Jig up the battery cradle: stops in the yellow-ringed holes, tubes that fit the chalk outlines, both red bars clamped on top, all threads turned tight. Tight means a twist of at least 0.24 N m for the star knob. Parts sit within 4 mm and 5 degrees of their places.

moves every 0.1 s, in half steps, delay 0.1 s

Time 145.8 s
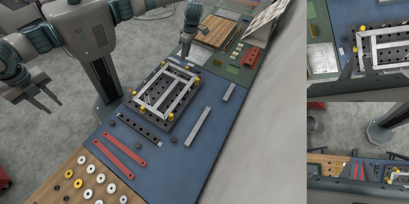C558 R394628323500600500562499578038e315587308 L542651426500600499445500417036e552593509

L581510588500482500500
L572548578500486500500
L557574563502488499500
L536582539
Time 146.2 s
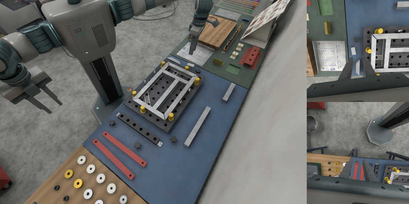C558 R394628324500600500562500578038e315587308 L556653439500600499453499412036e548597522

L518574521
L506548508
hold
hold
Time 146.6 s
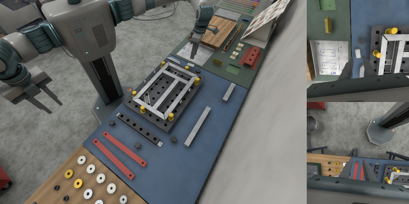C558 R394628324500600500562500578038e315587308 L559665443500600501455500411036e546601527

hold
hold
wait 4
L498514501
L498534501
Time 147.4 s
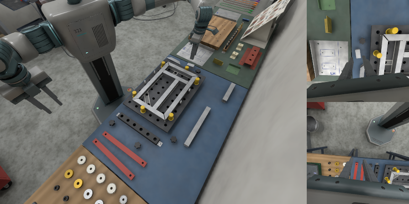C558 R394628324500600500562500578038e315587308 L559665443500600500455500411036e546602527

L498560501
L500578500498502501500
L500584500
L498580501
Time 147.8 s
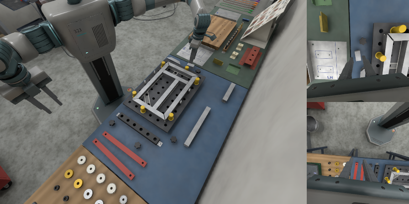C558 R394628324500600500562500578038e315587308 L559675443500600500455500411036e546603527

L498566501
L497550499
L498530501
hold
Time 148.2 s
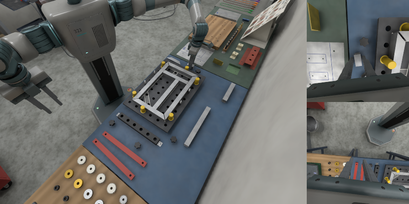C558 R394628324500600500562500578038e315587308 L559687443500600500454500411036e546605526

hold
hold
L498496501499500498477
hold
hold
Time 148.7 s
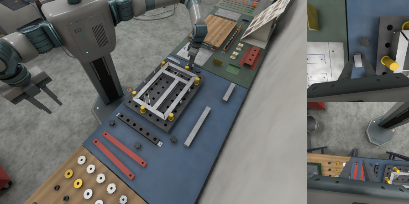C558 R394628324500600500562500578038e315587308 L559688443500600500454500411034e546606526

L498498501500500500500
hold
hold
L498476501
L496450500500498500500
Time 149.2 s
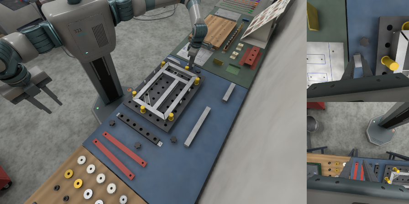C558 R394628324500600500562500578038e315587308 L559688443500600500454500411024e546606526

Re502500499 L491418493500490500500e501480497
L481396486500478500500e504474490
L468392475500458500500
L455400465500442500500
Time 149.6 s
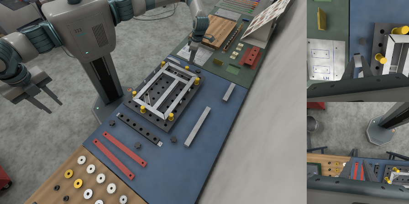C558 R394628324500600500562500578038e315587308 L558674441500600499462499408024e546603526

L445422458501430502500
L442440455501426502500
L441460453501422502500
L441472453500422500500e519470442
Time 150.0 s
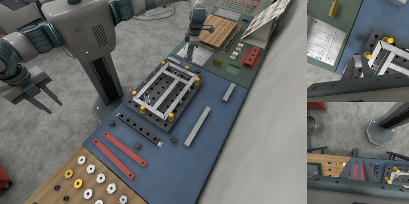C558 R394628324500600500562500578038e315587308 L549662434500600500500500400024e549599520

L439482454500422500500e518472440
L441486453500422500500
L440494451500422500500
L440502451498422501500
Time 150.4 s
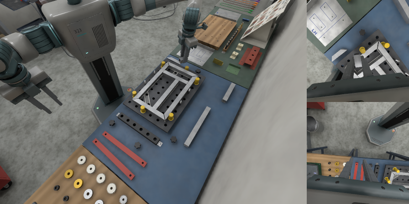C558 R394628324500600500562500578038e315587308 L540659426501600500544500410024e552595511

L442522455499424503500
L449540461499432503500
L462552473501452502500
L479552485500472500500
